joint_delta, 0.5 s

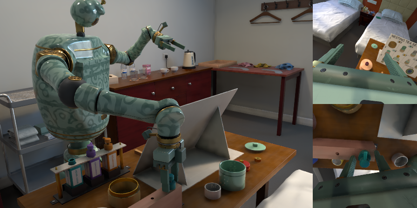R joints 84 48 -87 53 115 -94 47, 580 -456 97, 1 0 -100, 23 97 0, 51. L joints -1 76 41 136 95 -73 -134, 458 350 430, 88 -26 -40, -28 -96 0, 110. Torso joints 318. Base. Camera 739 -1148 534, -26 93 -27, 97 26 -4

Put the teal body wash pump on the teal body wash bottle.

R510501478501509511496475 L500499499500499500500500 B500500500
